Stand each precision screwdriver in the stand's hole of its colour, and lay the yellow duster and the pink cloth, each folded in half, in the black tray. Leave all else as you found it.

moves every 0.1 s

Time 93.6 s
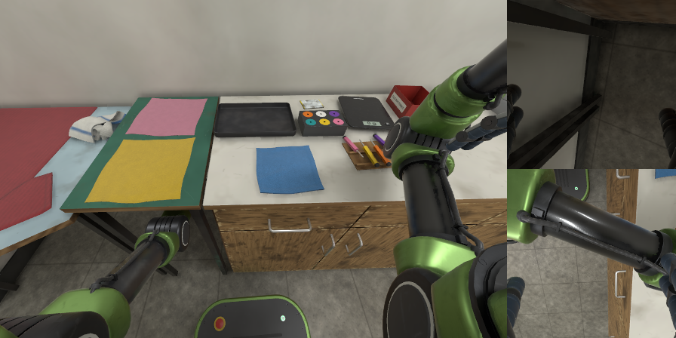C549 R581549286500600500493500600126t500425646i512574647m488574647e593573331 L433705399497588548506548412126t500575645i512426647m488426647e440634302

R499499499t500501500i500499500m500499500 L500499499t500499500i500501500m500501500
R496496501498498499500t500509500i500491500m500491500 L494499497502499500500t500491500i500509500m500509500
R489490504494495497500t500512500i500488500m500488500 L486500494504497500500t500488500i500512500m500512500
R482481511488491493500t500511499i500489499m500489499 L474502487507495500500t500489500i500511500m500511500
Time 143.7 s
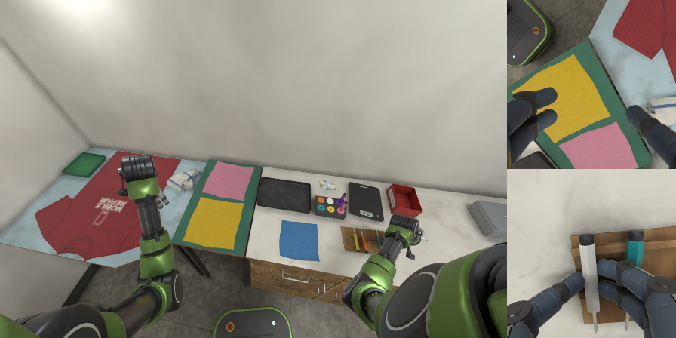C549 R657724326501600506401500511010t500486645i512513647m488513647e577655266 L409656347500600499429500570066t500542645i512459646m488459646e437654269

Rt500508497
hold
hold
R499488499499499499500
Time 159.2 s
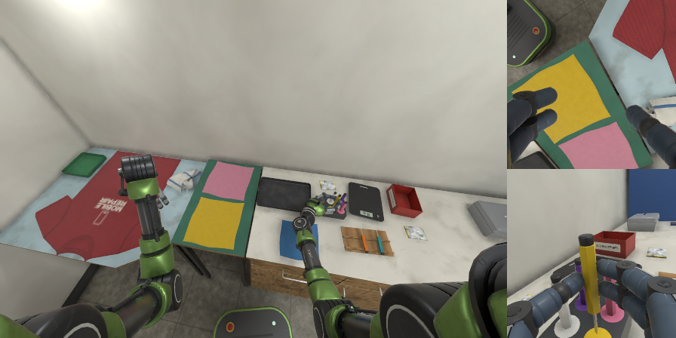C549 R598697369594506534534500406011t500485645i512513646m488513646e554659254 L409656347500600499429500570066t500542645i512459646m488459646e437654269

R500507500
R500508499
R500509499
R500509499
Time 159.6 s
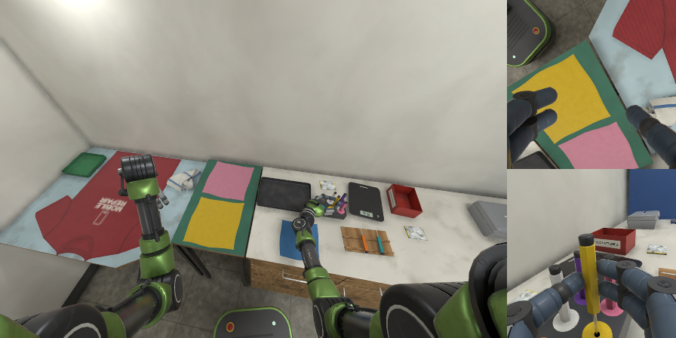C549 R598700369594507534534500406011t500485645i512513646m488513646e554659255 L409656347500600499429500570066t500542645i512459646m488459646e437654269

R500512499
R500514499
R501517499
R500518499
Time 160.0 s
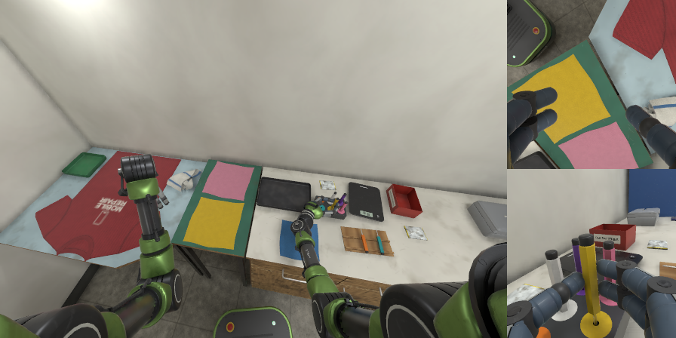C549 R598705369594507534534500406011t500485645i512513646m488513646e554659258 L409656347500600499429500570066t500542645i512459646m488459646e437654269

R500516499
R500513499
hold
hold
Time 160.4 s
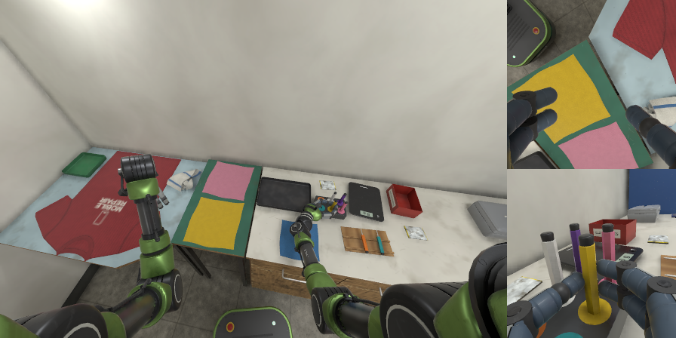C549 R598710369594507534534500406011t500485645i512513646m488513646e554658261 L409656347500600499429500570066t500542645i512459646m488459646e437654269

hold
hold
Rt500504499i500497499m500497499
Rt500501500i500499500m500500501
Rt500498500i500502500m500502500
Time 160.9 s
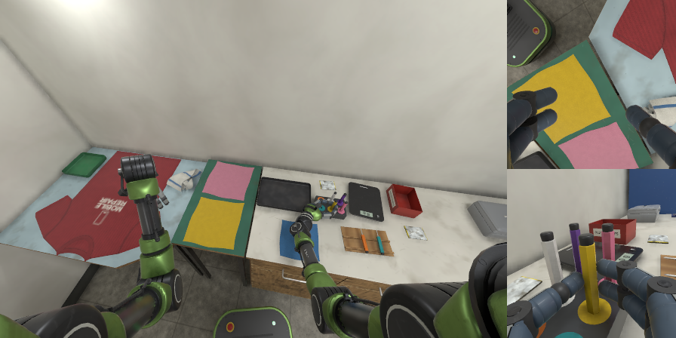C549 R598710369594507534534500406012t500485645i512514647m488514647e554658261 L409656347500600499429500570066t500542645i512459646m488459646e437654269

Rt500497500i500503500m500503500
hold
Rt500499500i500502500m500502500
hold
Ri500501500m500501500
R495498497i500501500m500501500
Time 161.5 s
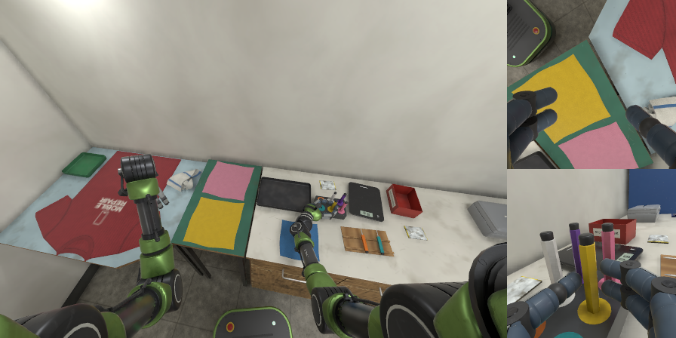C549 R598710369594507534534500406017t500482645i512516647m488516647e554658261 L409656347500600499429500570066t500542645i512459646m488459646e437654269

R485495493501501501500t500499500
R478489491503504504500
R477483492507509508500
R480479493510513512500
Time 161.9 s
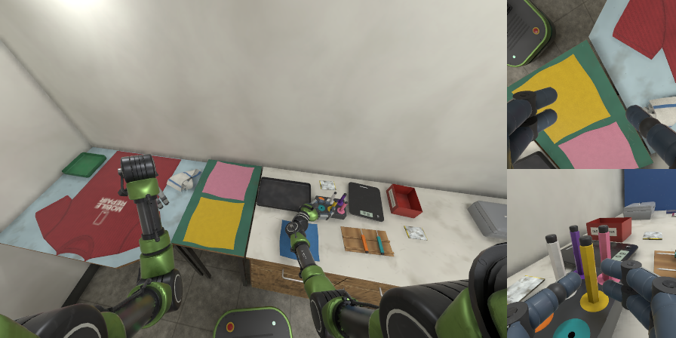C549 R592707367595509531531504405019t500481645i512517647m488517647e553659259 L409656347500600499429500570066t500542645i512459646m488459646e437654269

R483476493512516515500
R489476490512518516500
R499477484513519517500
R509481479513519517500
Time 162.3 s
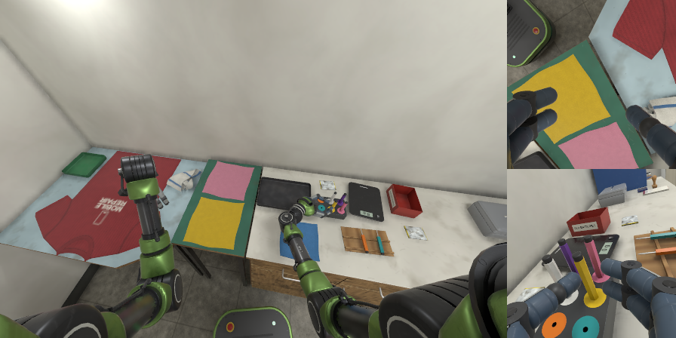C549 R588699364596524514509521403019t500481645i512517647m488517647e552659259 L409656347500600499429500570066t500542645i512459646m488459646e437654269

R517486477514519518500
R523490477514520518500
R526493476514521518500
R530496475515522519500
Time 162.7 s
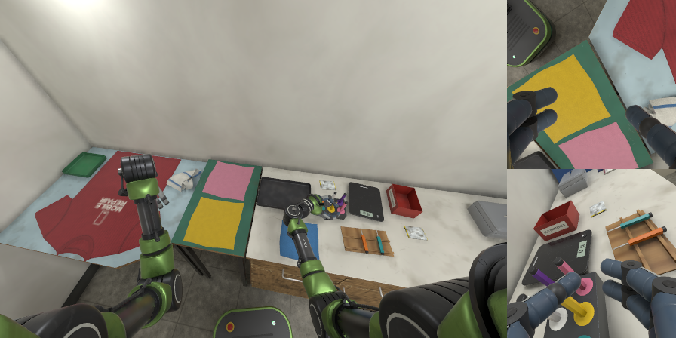C549 R595696356590543498481536409019t500481645i512517647m488517647e553659257 L409656347500600499429500570066t500542645i512459646m488459646e437654270

R533497474517524521500
R535497472518525522500
R536497471519526523500
R537498470519526524500
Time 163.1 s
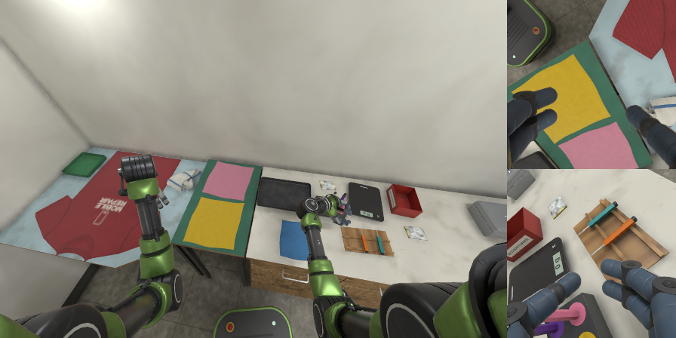C549 R606696346574566486447543427019t500481645i512517647m488517647e555659255 L409656347500600499429500570066t500542645i512459646m488459646e437654269

R538500470519527524500
R538503470518527524500
R537507470518527523500
R536512472519526523500
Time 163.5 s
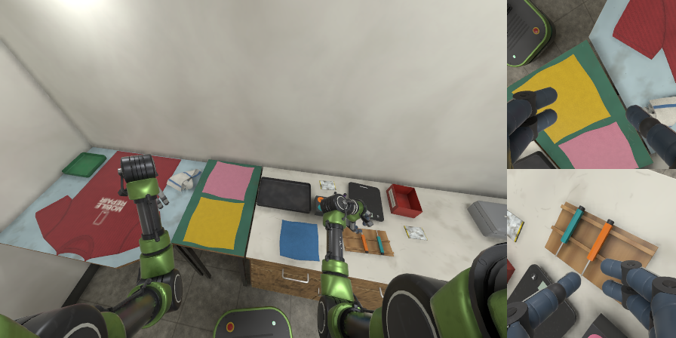C549 R617697338550585483420538454019t500481645i512517647m488517647e557659255 L409656347500600499429500570066t500542645i512459646m488459646e437654270

R534518472519526523500
R529525476519526524500
R523531480518526524500
R516532486516523521500
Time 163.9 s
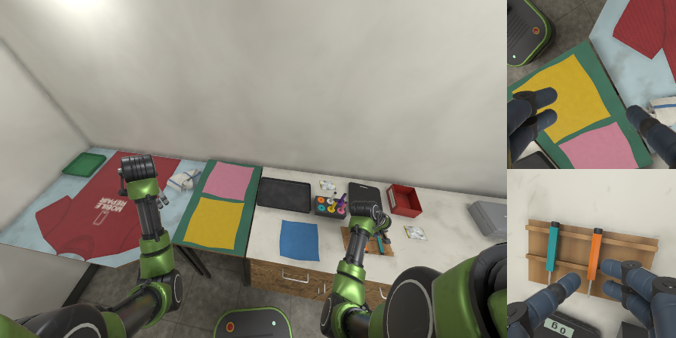C549 R628706329516599495401515492019t500481645i512517647m488517647e560659255 L409656347500600499429500570066t500542645i512459646m488459646e437654270

R510527491513518516500
R505519495509512510500
hold
R500503498502503502500
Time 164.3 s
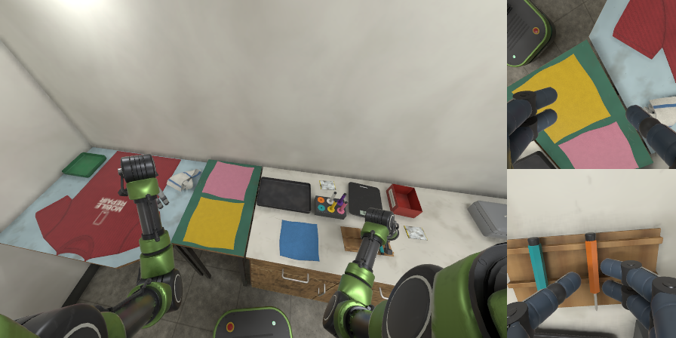C549 R630713327501600505400500510019t500481645i512517647m488517647e562659255 L409656347500600499429500570066t500542645i512459646m488459646e437654270

R499500499
hold
hold
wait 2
R500508502
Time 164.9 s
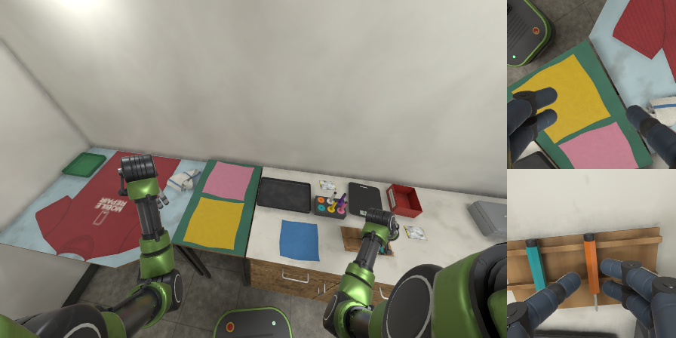C549 R630714327500600506401499511019t500481645i512517647m488517647e562659255 L409656347500600499429500570066t500542645i512459646m488459646e437654270

R500516505500499499500
R500523505
R500523504
R500519502
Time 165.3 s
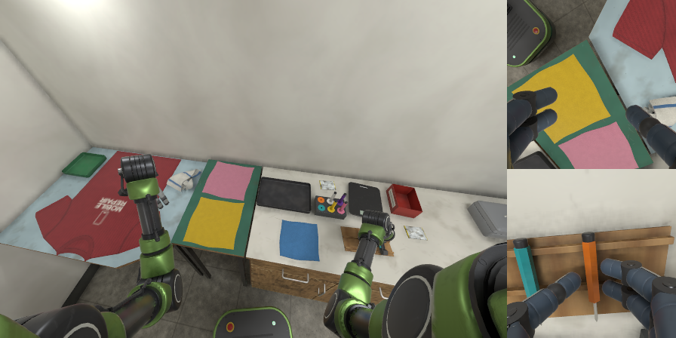C549 R630719329501600506401500511019t500481645i512517647m488517647e563659257 L409656347500600499429500570066t500542645i512459646m488459646e437654270

R500513501
hold
hold
hold
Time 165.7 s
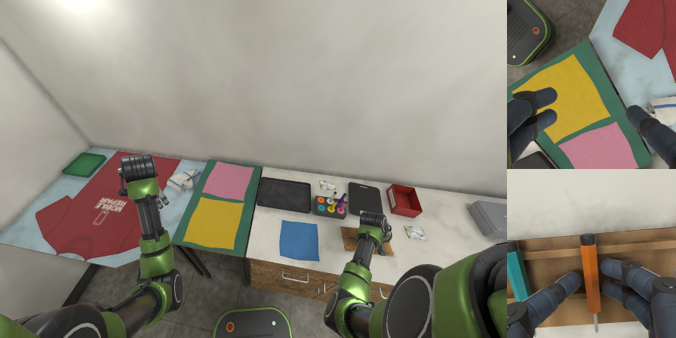C549 R630724329501600506401500510019t500481645i512517647m488517647e563659257 L409656347500600499429500570066t500542645i512459646m488459646e437654269

Rt500504500i500496500m500496500
Ri500495500m500495500
Rt500504500i500495500m500495500
Rt500505500i500495500m500494500
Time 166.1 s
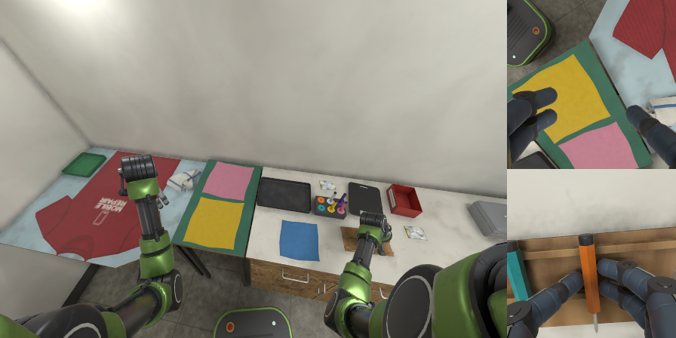C549 R630724329501600506401500510013t500484646i512514647m488514647e563659257 L409656347500600499429500570066t500542645i512459646m488459646e437654269

Rt500502499i500499499m500498499
Rt500505498i500496498m500496498
Rt500508496i500494497m500494497
R500500499
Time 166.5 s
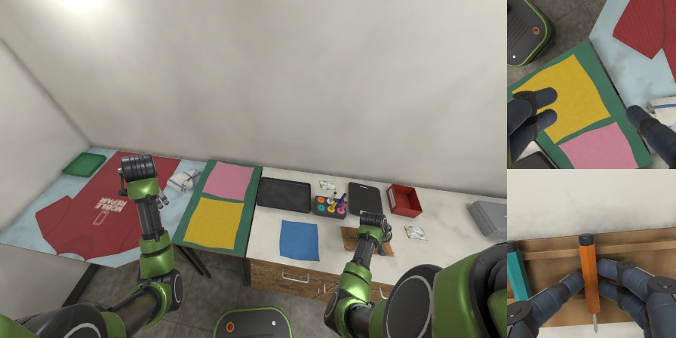C549 R630724329501600506401500510011t500485645i512513646m488513647e563659257 L409656347500600499429500570066t500542645i512459646m488459646e437654270

Rt500508497i500493498m500493498
hold
hold
R499490499499499499500m500493497
